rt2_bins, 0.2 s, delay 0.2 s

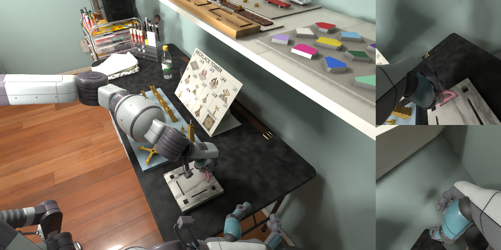R 648 -641 997, 90 31 -30, 32 -95 0, 45, tips 21 26 153, 30 91 154, 6 91 154. L 733 -363 816, 7 8 -99, -98 18 -6, 0, tips 22 -48 153, 34 -67 155, 8 -68 154. Base. Camera 372 -719 1540, 44 57 -70, 78 -63 -2

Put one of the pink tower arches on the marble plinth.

0 128 128 128 128 128 128 159 128 128 128 128 128 128 128 128 128 128 128 125 122 130 128 255 128 128 128 128 128 128 128 128 128 128 128 128
